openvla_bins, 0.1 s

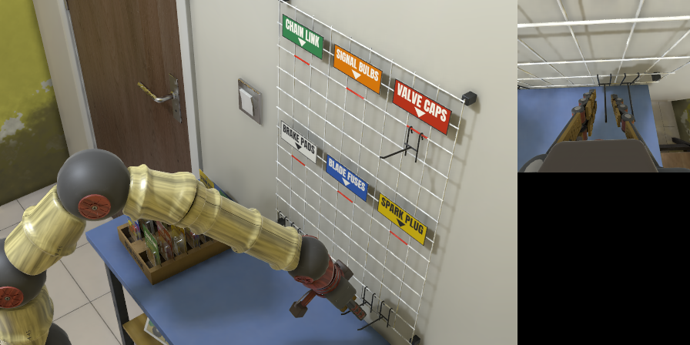R 200 287 1442, 41 47 78, 60 50 -62, 31. Base. Camera 1249, -1 -77 -64

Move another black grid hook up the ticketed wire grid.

128 128 128 128 128 128 60 128 128 128
